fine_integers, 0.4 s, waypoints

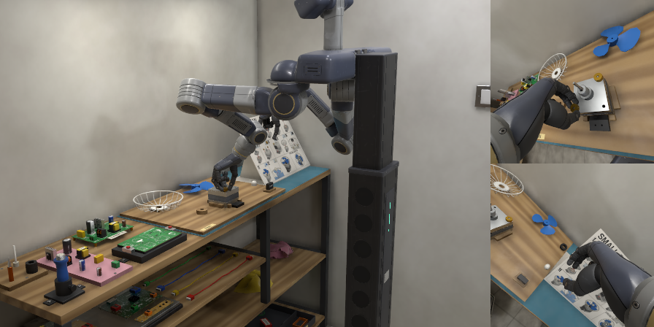R 406 -236 1042, 0 0 -100, 98 21 0, 29, tips 15 25 124, 24 69 125, 6 69 125, -10 41 66, -21 39 59. L 404 81 909, 0 0 -100, -93 -38 0, 11, tips 16 -34 124, 24 -60 125, 6 -60 124, -10 -40 61, -21 -39 55. Base. Camera -680 1646 1476, 52 -82 -24, -85 -53 -2
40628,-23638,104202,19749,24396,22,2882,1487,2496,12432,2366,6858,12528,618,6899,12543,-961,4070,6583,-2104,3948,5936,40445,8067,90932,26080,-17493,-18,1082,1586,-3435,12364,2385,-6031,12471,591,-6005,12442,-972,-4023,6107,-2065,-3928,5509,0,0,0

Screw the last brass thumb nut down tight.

40641,-23597,104170,19751,24398,19,2888,1500,2517,12443,2364,6812,12596,616,6944,12540,-963,4075,6539,-2168,3948,5952,40464,8083,90970,21229,-23122,34,0,1565,-3613,12276,2356,-5958,12417,608,-5948,12390,-968,-4012,6105,-2048,-3927,5484,2,-3,-1
